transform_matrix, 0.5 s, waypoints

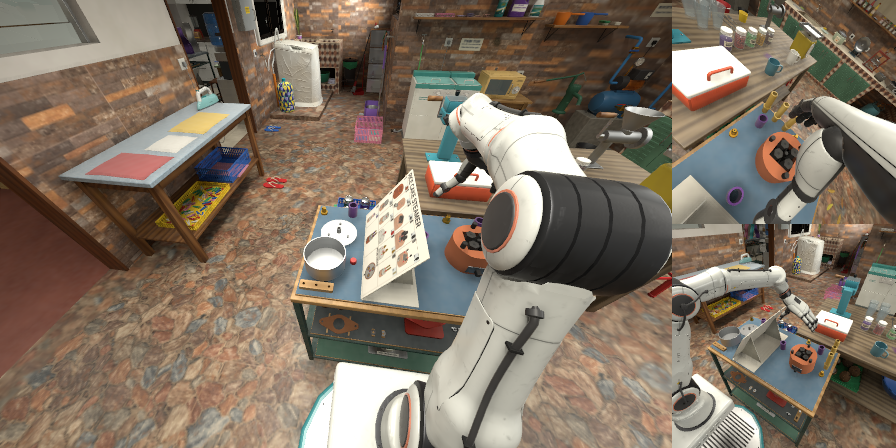R 668 -187 276, 7 7 -99, 24 -97 -5, 136, tips 21 -37 163, 30 168 165, 6 169 165, -18 169 160, -40 165 132. Base. Camera 23 166 730, 70 9 -71, 13 -99 0
matrix: 0.969 0.238 0.071 0.668 0.233 -0.970 0.071 -0.187 0.085 -0.053 -0.995 0.276; gripper: 0.136; thumb: 0.021 -0.037 0.163; index: 0.030 0.168 0.165; middle: 0.006 0.169 0.165; ring: -0.018 0.169 0.160; little: -0.040 0.165 0.132
base: 0.000 0.000 0.000

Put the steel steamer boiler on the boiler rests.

matrix: 0.977 0.205 0.063 0.628 0.211 -0.971 -0.108 -0.023 0.038 0.119 -0.992 0.302; thumb: 0.021 -0.036 0.164
